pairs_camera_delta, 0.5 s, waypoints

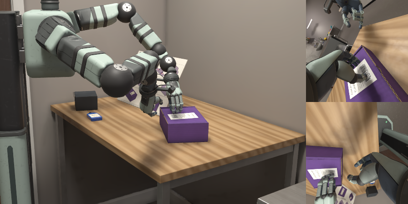R 18 22 1504, 44 14 89, -49 86 11, 18, tips 13 18 104, 12 61 106, 5 36 62, -8 34 55. L 82 32 1636, 5 97 24, -23 -22 95, 36, tips 12 -15 105, 18 -63 105, 4 -64 105, -10 -64 102. Base. Camera 1307, 1 -97 -25

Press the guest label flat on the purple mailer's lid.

R: position x=+1 y=+0 z=+0 thumb thumb_x=+0 thumb_y=+0 thumb_z=+0 index index_x=+0 index_y=+0 index_z=+0 middle middle_x=+0 middle_y=+0 middle_z=+0 ring ring_x=+0 ring_y=+0 ring_z=+0 | L: position x=-4 y=+19 z=+4 rotation rx=-0.1 ry=+0.0 rz=+0.2 grip=-1 thumb thumb_x=+0 thumb_y=+0 thumb_z=+0 index index_x=+0 index_y=+0 index_z=+0 middle middle_x=+0 middle_y=+0 middle_z=+0 ring ring_x=+0 ring_y=+0 ring_z=+0 | base forward=+0 left=+0 turn_left=+0.0
